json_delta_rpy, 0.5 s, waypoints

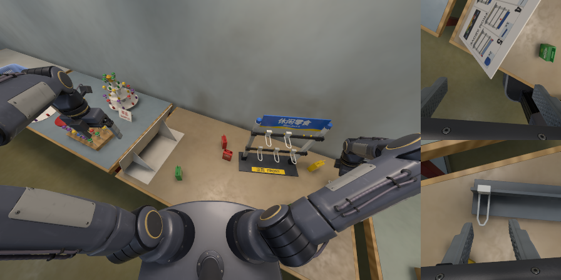R 305 -666 140, -23 -29 -93, -82 57 3, 45. L 371 411 402, 0 0 -100, 0 -100 0, 110. Base. Head 0 54. Camera 45 -1 830, 58 0 -81, 0 -100 0

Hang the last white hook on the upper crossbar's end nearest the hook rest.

{"right": {"position": {"x": 0.3, "y": -27.3, "z": -41.2}, "rotation": {"roll": -2.4, "pitch": 0.4, "yaw": -9.5}}, "left": {"position": {"x": -0.6, "y": 0.0, "z": 0.1}}, "head": {"pan": 0.1, "tilt": 0.0}}
